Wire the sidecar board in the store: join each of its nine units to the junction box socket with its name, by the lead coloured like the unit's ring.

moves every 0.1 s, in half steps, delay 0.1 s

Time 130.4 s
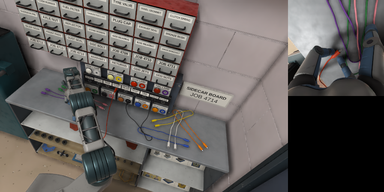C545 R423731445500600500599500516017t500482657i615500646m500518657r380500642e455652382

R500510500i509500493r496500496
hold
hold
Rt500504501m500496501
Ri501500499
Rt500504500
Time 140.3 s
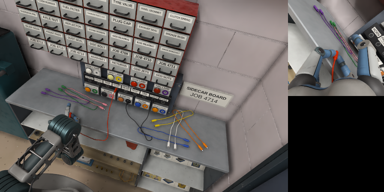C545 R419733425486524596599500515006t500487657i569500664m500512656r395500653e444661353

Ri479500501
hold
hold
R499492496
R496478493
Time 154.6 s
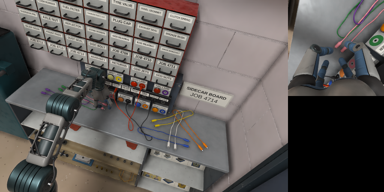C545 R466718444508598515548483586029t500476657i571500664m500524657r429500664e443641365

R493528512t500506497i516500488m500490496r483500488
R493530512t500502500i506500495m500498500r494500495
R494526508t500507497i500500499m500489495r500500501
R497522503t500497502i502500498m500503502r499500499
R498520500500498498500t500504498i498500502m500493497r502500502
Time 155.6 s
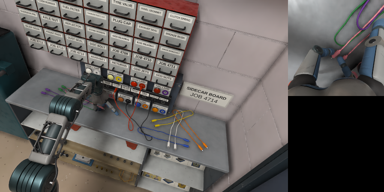C545 R463730447509598515547483587019t500480657i624500638m500519657r377500639e442648369

hold
Rt500504500m500496500
hold
Rm500496500
Rt500504500m500495500
hold
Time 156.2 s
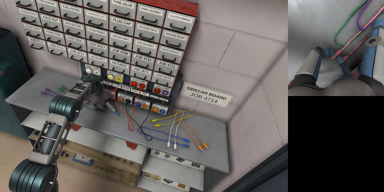C545 R463731447509598515547483587011t500485657i624500638m500515657r376500638e442648369

Rt500504500m500495500
Rt500500499m500498499
Rt500503498i498500502m500493496r502500502
Ri494500505m500492495r506500505
Rt500505498i493500506r507500506
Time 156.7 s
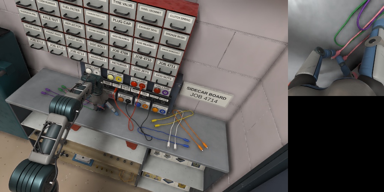C545 R463731447509598515547483587007t500486657i623500639m500513657r377500639e442648369

Ri493500506m500494497r507500506
Ri493500505r507500505
Ri493500505r507500505
Ri494500504
Ri493500505r507500504
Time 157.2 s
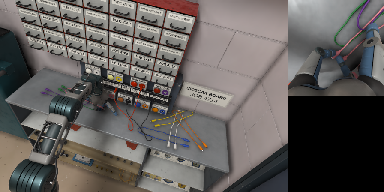C545 R463731447509598515547483587006t500487657i613500647m500513657r388500647e442648369

R502500500i493500504r507500504
hold
Rr506500503
Ri496500502
hold
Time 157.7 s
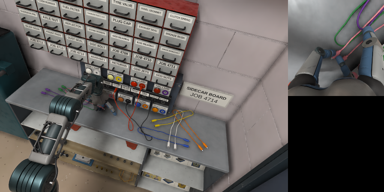C545 R463731447509598515547482587006t500487657i605500652m500513657r396500652e442648369

R500500498
R497500486
R493500471
R488500460e478476468
R487500456
R489500464
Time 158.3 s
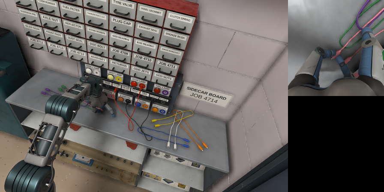C545 R462731442509598515547482587006t500487657i602500653m500513657r398500653e440644365

R494500475
R497500488
hold
R502500500
hold
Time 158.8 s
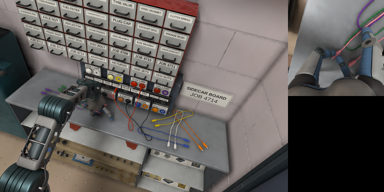C545 R460731436509598515547482587006t500487657i602500653m500513657r398500653e437640361

hold
Rt500502499i505500497m500496498r494500497
Rt500499500i515500490m500500499r488500493
Rt500497501i517500488m500503501r481500488
Rt500497501i517500488m500504501r486500490
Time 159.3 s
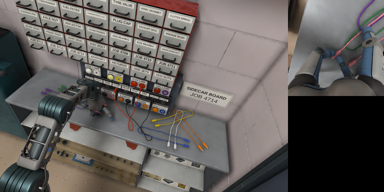C545 R460731436509598515547482587007t500487657i607500651m500513657r393500651e437640361

Rt500497501i511500492r488500491
Ri505500496
R500504502495500503500t500497501i502500498
R501506504489500507500
R503508505484500510500
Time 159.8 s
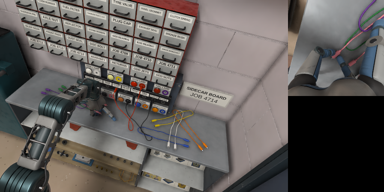C545 R460731436508599514547484587013t500484657i623500639m500517658r376500638e438641362

R503510505482500511500
R503510503485500508500t500497501
R502510501489500505500
Rt500497501
hold
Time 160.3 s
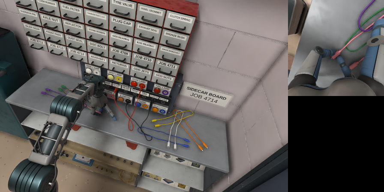C545 R461731437501600501547499588014t500484657i624500638m500517658r376500638e444647369

hold
Rt500504500m500495500
hold
Rt500504500
R500510500t500501499m500497498
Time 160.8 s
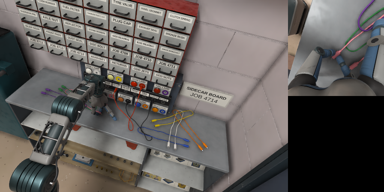C545 R461731437501600500548499588010t500485658i624500638m500514658r376500638e445647369

Rt500506496i496500504m500490494r503500502
Rt500510494i493500506m500484490r506500506
Rt500511494m500483490r507500506
Ri493500505r507500505
Ri493500505r507500505
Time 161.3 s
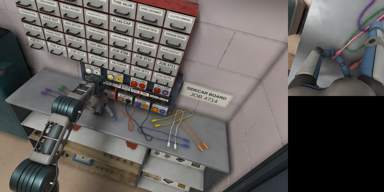C545 R461731437501600500548500588007t500486656i618500643m500512656r381500643e445648369

Ri493500505r507500505
Ri493500505r507500505
R500500500i493500505r507500505
Ri493500504r507500505
Ri493500504r507500504
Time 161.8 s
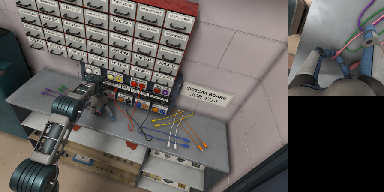C545 R461731437501600500548500588007t500486656i608500650m500512656r392500650e445647369

Ri493500504r506500503
Rt500509495i495500503m500485491r502500501
Rt500505497i504500498m500492495r493500495
Rt500499500i514500490m500501499r484500490
Rt500496501i514500490m500505501r483500489
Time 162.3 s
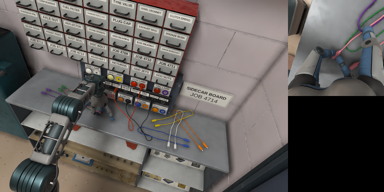C545 R461731437500600500548500588008t500486656i607500651m500513656r394500651e445647369

Rt500496501i514500489m500505501r485500488
Rt500496502i509500492m500505502
Ri506500495m500503501
R496500501t500497501
R494502501t500497501m500502501
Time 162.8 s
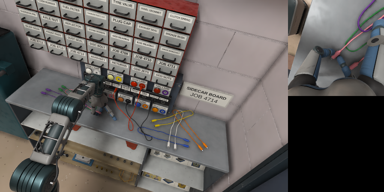C545 R461731437501600500548500588017t500482657i624500638m500518657r376500639e445647369

R496506501m500501500
R498510500m500499500
Rm500499500
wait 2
Rt500504500m500495500
hold
